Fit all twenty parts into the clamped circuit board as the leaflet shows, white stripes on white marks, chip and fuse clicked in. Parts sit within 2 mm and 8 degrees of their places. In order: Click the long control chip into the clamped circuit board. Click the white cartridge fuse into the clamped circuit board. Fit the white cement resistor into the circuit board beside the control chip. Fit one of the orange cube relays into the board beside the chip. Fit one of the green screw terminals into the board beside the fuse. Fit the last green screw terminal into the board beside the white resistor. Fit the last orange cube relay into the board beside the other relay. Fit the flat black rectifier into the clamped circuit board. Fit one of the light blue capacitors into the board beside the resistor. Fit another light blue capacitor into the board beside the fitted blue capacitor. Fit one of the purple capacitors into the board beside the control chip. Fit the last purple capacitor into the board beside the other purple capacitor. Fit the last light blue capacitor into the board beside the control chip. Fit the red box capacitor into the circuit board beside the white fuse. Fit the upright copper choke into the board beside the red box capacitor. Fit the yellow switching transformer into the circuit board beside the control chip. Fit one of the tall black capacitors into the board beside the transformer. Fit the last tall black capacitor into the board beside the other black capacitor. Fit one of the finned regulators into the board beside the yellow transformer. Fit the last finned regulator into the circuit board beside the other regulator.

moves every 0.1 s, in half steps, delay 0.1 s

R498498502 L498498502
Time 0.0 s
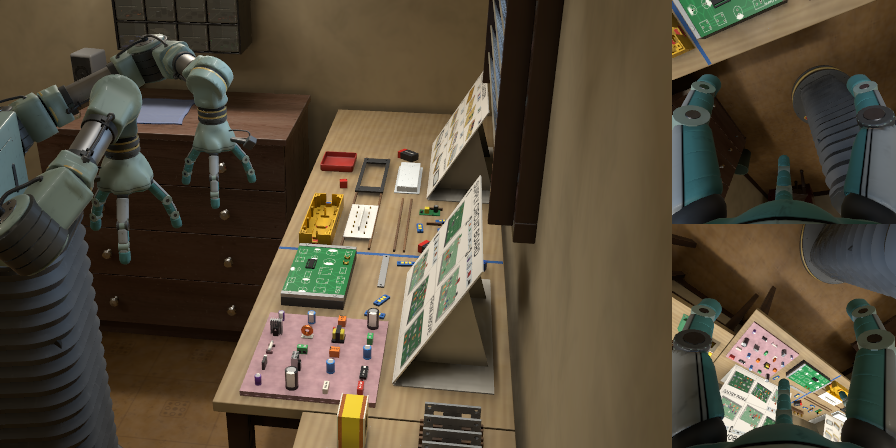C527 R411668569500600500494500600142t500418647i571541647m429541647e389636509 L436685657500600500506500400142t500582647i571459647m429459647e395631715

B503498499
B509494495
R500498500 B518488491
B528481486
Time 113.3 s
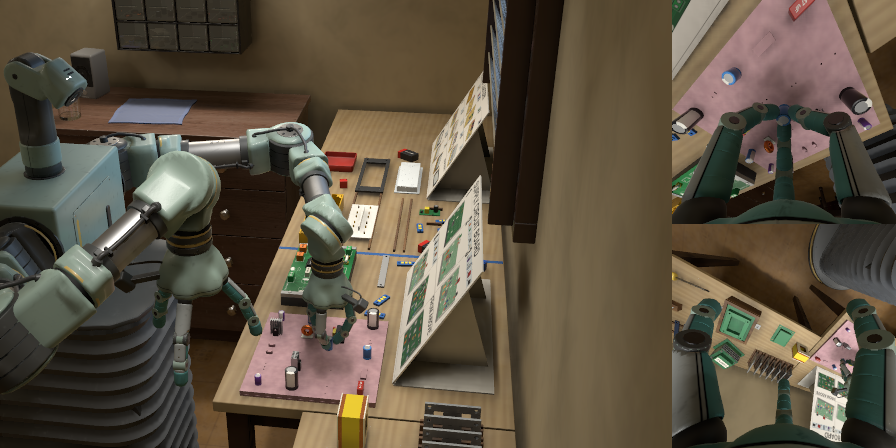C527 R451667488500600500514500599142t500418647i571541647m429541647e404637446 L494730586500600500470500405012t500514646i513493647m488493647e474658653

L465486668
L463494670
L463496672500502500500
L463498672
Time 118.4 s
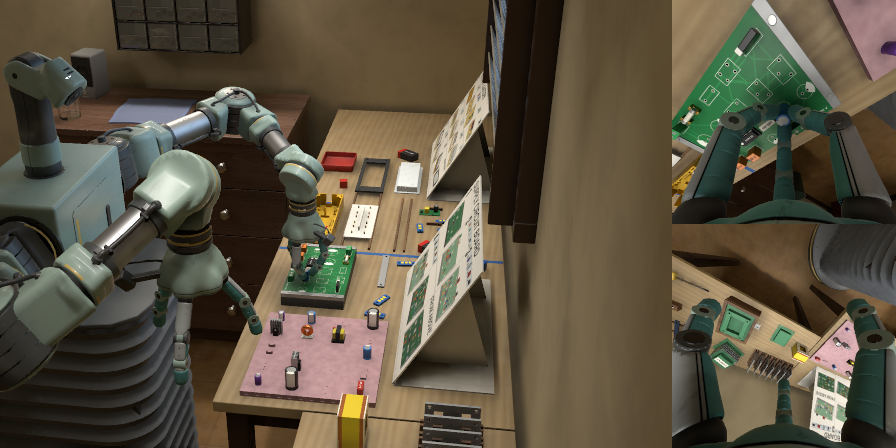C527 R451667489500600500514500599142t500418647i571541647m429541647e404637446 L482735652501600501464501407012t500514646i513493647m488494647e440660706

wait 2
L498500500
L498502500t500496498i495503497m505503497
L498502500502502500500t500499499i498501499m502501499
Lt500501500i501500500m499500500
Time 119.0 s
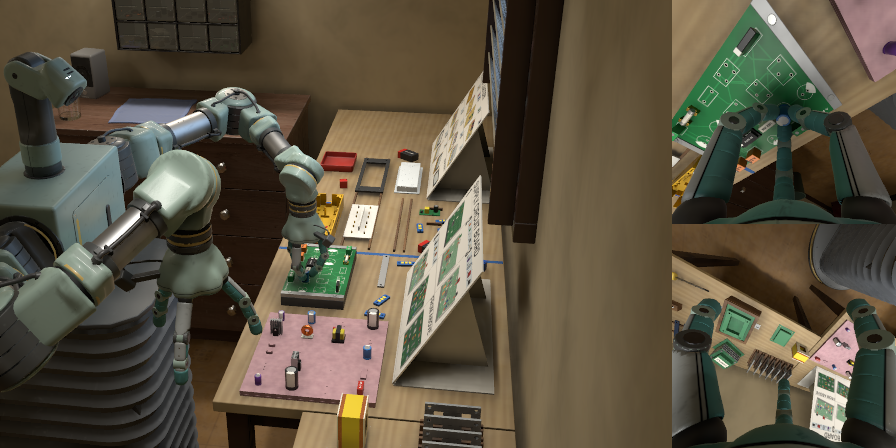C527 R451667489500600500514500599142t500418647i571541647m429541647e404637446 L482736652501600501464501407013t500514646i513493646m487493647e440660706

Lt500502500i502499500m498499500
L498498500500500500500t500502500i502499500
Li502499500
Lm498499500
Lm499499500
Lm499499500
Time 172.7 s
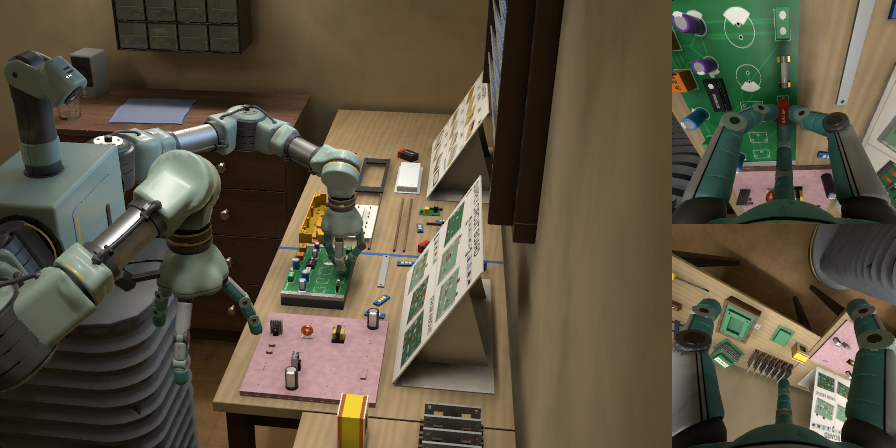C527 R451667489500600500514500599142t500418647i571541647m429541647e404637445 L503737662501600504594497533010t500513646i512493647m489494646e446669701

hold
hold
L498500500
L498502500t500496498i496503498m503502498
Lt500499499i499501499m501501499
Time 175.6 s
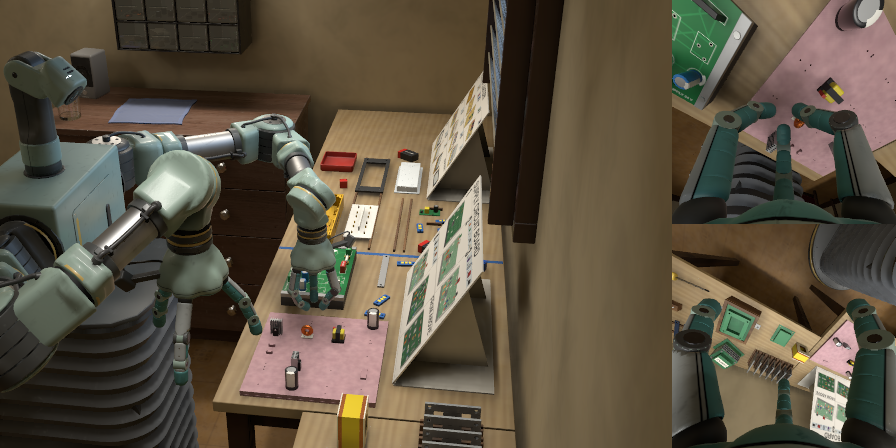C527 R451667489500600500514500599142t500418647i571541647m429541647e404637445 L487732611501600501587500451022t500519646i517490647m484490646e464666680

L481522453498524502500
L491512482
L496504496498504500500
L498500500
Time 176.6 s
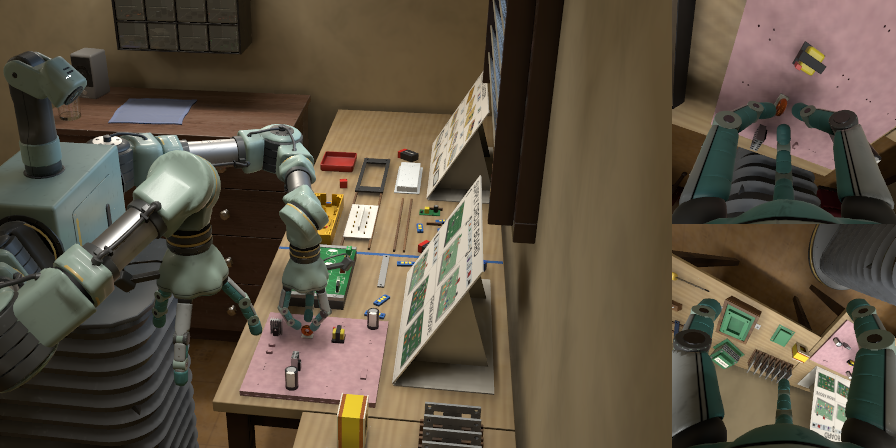C527 R451667489500600500514500599142t500418647i571541647m429541647e404637445 L484736603500600500579500438022t500519646i517490647m484490646e468669671

L498520502
L498520502
L498516502
L498510502
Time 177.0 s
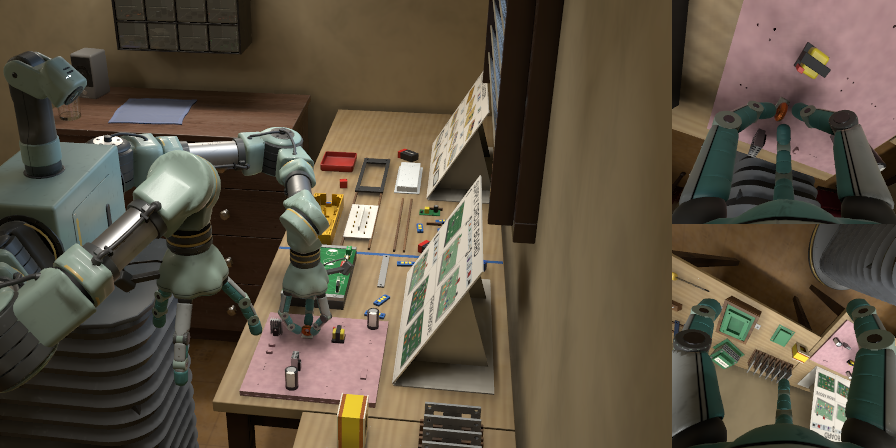C527 R451667489500600500514500599142t500418647i571541647m429541647e404637445 L484740603500600500579500439022t500519646i517490647m484490646e468672671

hold
L498502500
hold
Lt500495500i495503500m504502500
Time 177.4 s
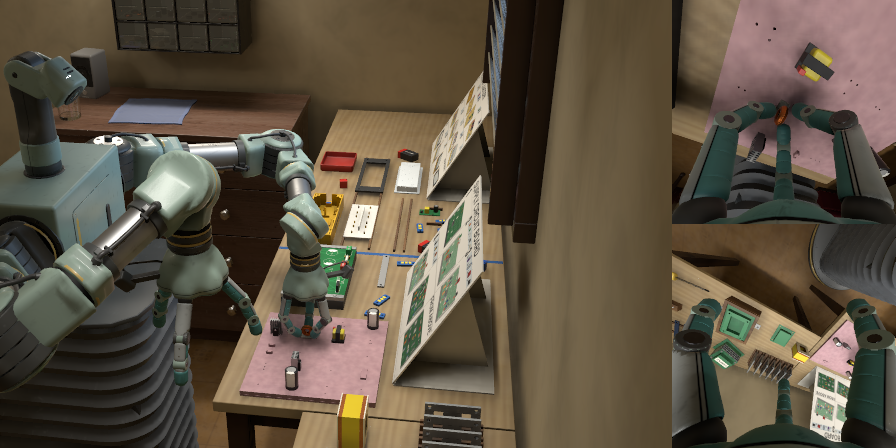C527 R451667489500600500514500599142t500418647i571541647m429541647e404637445 L484741603500600500579500439022t500519646i517490647m484490646e468672671

L498498502
Lt500495500i495503500m504503500
Lt500495500m504503500
Lt500498499i496502498m503502499
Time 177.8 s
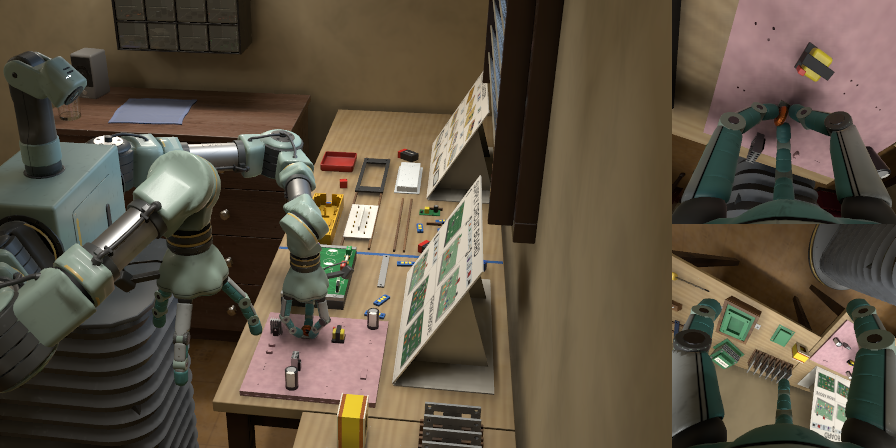C527 R451667489500600500514500599142t500418647i571541647m429541647e404637445 L484741603500600500579500439014t500515647i513492647m487492647e468672671

Lt500497498i493504496m505502497
Li492505495
Lt500496498i492505496m505500498
Lt500497499i494504497m503499499
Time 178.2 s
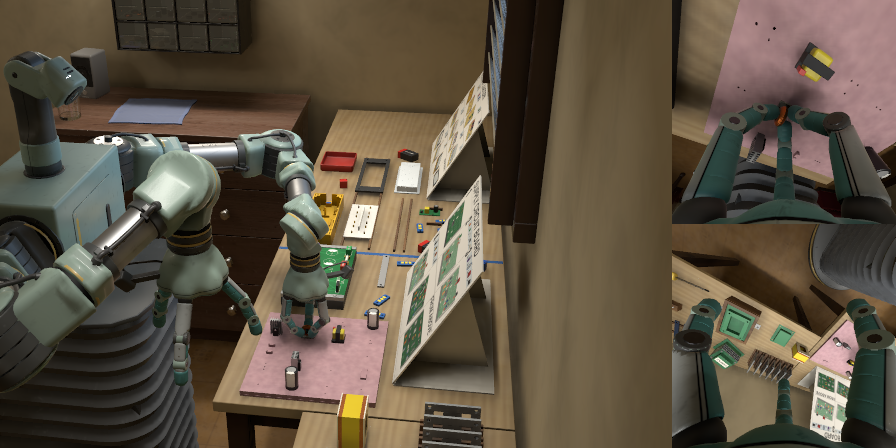C527 R451667489500600500514500599142t500418647i571541647m429541647e404637445 L484741603500600500579500439010t500513646i512493647m489495645e468672671

hold
hold
Lm504498499
hold
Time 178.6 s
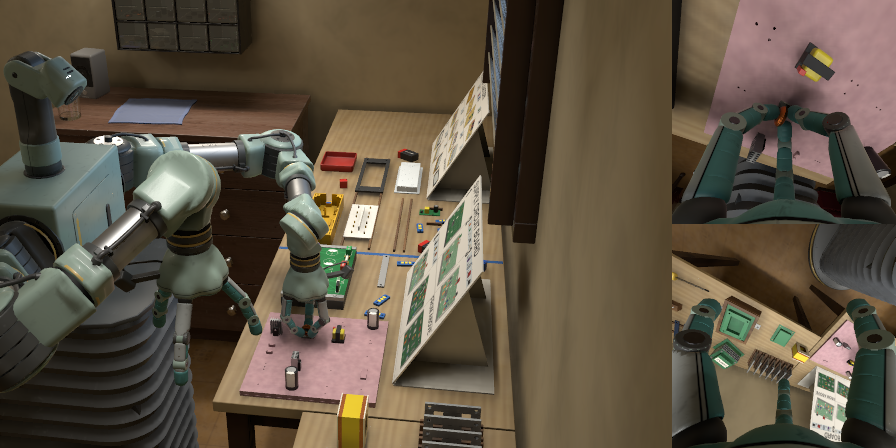C527 R451667489500600500514500599142t500418647i571541647m429541647e404637445 L484741603500600500579500439010t500513646i513493647m489495645e468672671

L498498502
hold
hold
L498486502
L498472506500502500500
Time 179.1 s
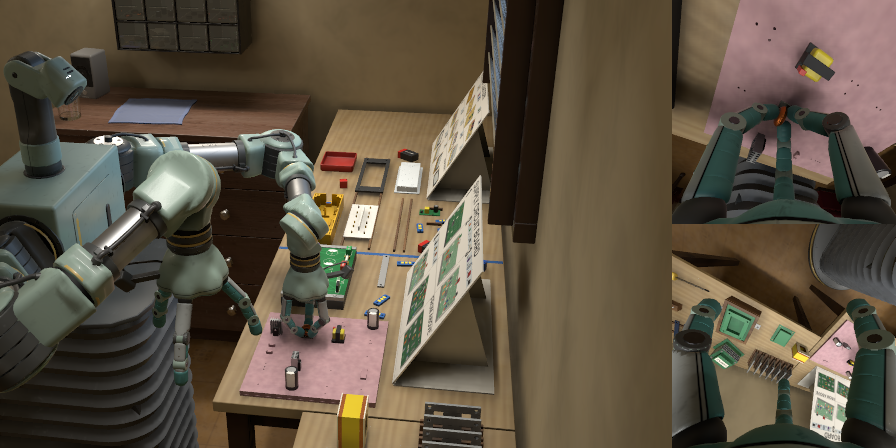C527 R451667489500600500514500599142t500418647i571541647m429541647e404637445 L484741603500600500579500439010t500512646i513492647m489494645e468672671

L503444518500514500500
L510424538502532498500m503502499
L522426569504562498500
L529444599506590498500
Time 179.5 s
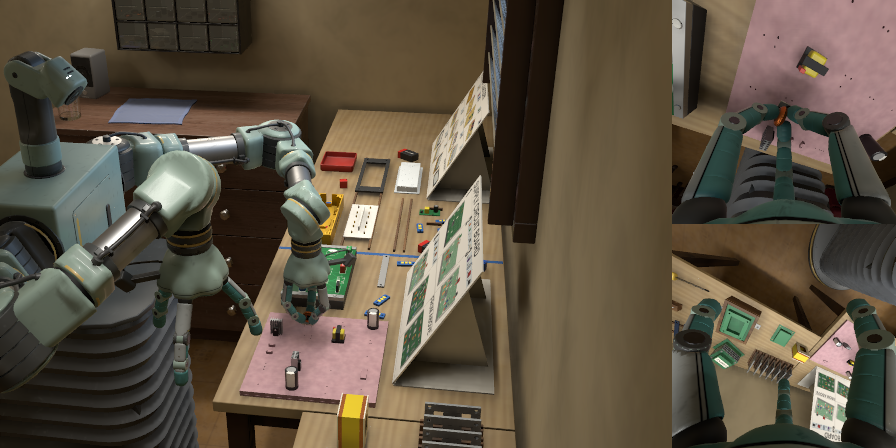C527 R451667489500600500514500599142t500418647i571541647m429541647e404637445 L485733606500600501572500431010t500512646i513493647m489495646e467667673

L537468622506610498500
L539484636506620496500t500497499i493504497m504499499
L542494640506624494500i492504497
L542498642506626494500m505499499
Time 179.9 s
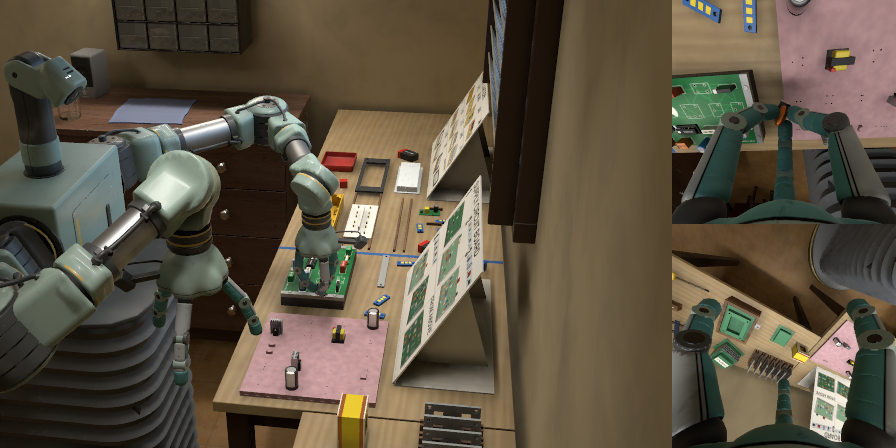C527 R451667489500600500514500599142t500418647i571541647m429541647e404637445 L491728625503600503522502402009t500512646i513493647m489495646e460658685

L541500636504624494500t500497499i492505496m505500498
L537504626504616494500
L530518601502592494500
L520532569502564494500
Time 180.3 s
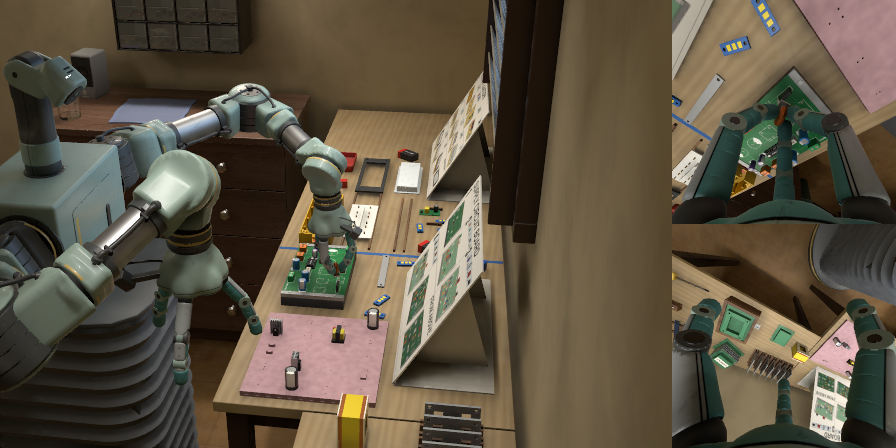C527 R451667489500600500514500599142t500418647i571541647m429541647e404637445 L499729649508600500451504413009t500511646i513493647m490495645e448655700

L508536538
L503530516502516498500t500498499m504498499
Li493505496m503498499
Lt500499499
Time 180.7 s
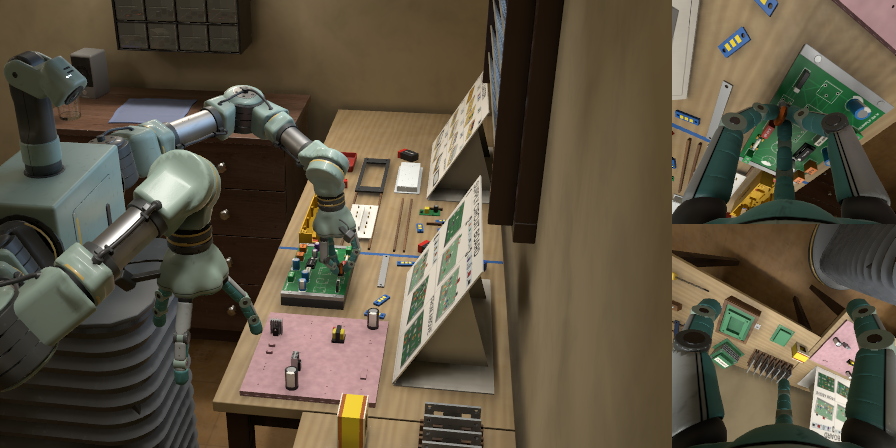C527 R451667489500600500514500599142t500418647i571541647m429541647e404637445 L501734653509600499438505422009t500511646i513493647m490495646e446658701

L498500500
hold
hold
L496498500502502502500
L496498498504504502500
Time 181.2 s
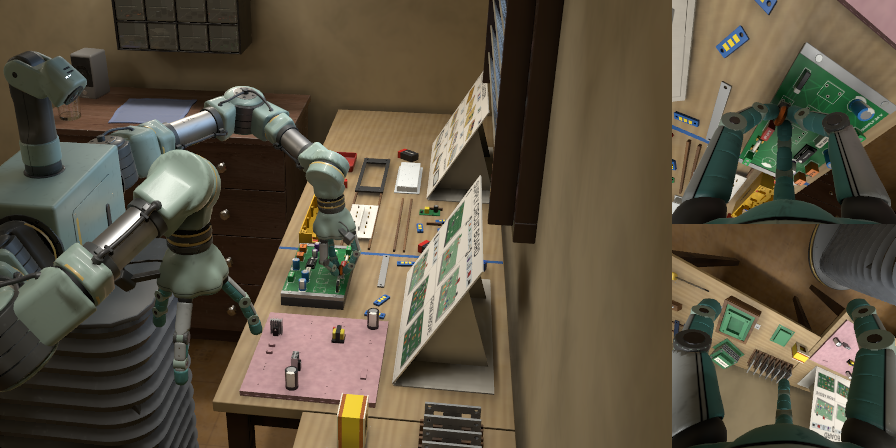C527 R451667489500600500514500599142t500418647i571541647m429541647e404637445 L501735653510600499438505422009t500512646i513493647m490495645e446658701

L496500498504504502500
hold
L498502500502502500500
L498504500
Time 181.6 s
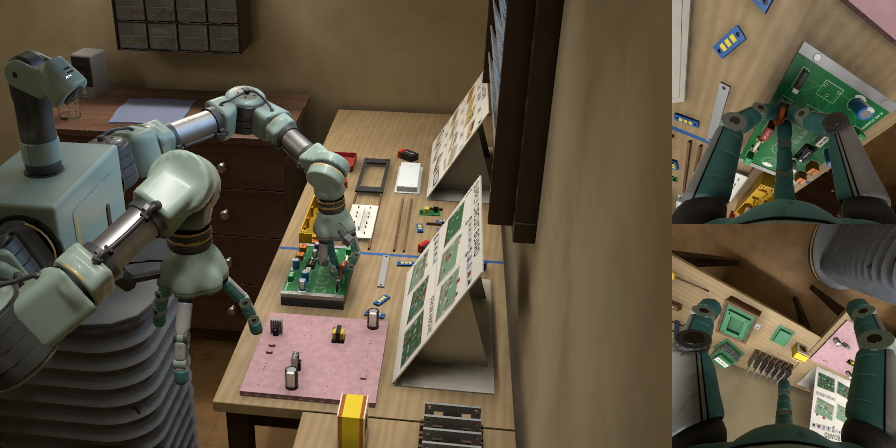C527 R451667489500600500514500599142t500418647i571541647m429541647e404637445 L500735653509600501437506423009t500512646i513493647m490495645e447657701

L498506500
L498506500
L498504500
hold
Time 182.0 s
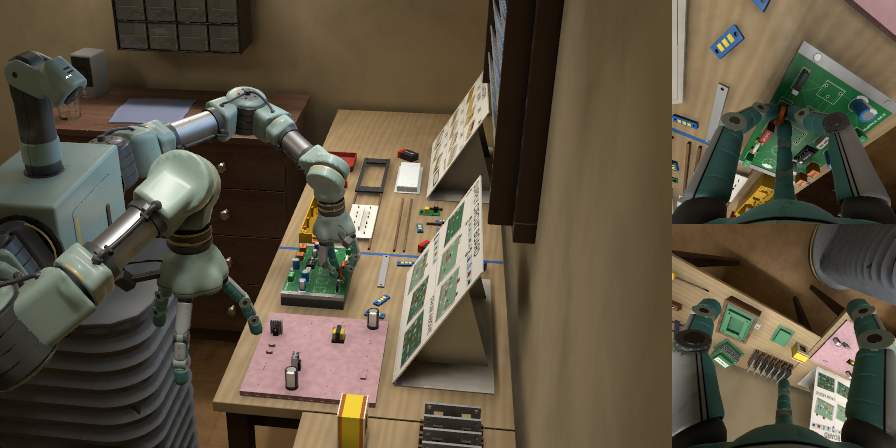C527 R451667489500600500514500599142t500418647i571541647m429541647e404637445 L500736653509600501436507423009t500512646i513493647m490495645e447658700

hold
hold
L498500500
L498502500t500499500i494503498m502499500
Li498501499m501500500
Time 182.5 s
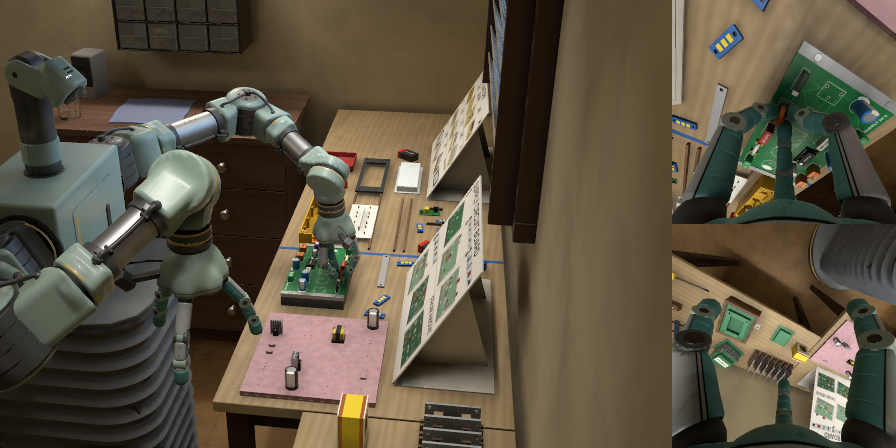C527 R451667489500600500514500599142t500418647i571541647m429541647e404637445 L500737653509600501436507423009t500512646i513493647m490495645e447658700

Lt500501500i501500500m499500500
Lt500503500i502499500m498499500
Lt500504500i503499500m497498500
Lt500505500i503498499m496497500
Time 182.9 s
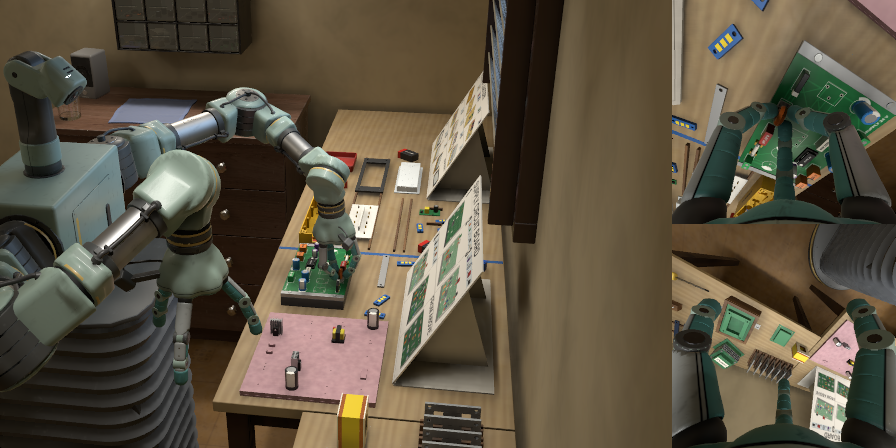C527 R451667489500600500514500599142t500418647i571541647m429541647e404637445 L500737653509600501436507423013t500514646i515492648m488495646e447658700

Lt500506500i504498499m495496500
hold
Li501499500m497497501
Lm498498501
